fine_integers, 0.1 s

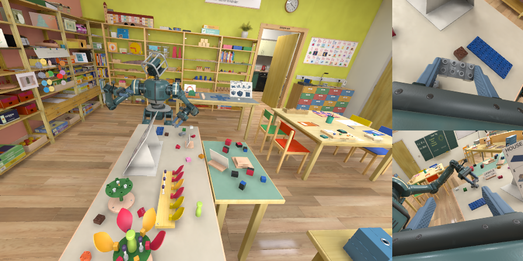R 392 -190 299, 21 97 -10, 97 -23 -13, 90. L 565 231 98, 40 -62 -68, -84 -54 0, 62. Base. Camera 1898 261 695, -89 11 -44, 8 99 9
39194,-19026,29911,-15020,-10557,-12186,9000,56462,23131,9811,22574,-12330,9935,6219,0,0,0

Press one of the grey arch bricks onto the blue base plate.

39187,-19042,29906,-15019,-10554,-12184,9000,56080,19835,8911,21226,-13860,9347,5223,-4,13,-1
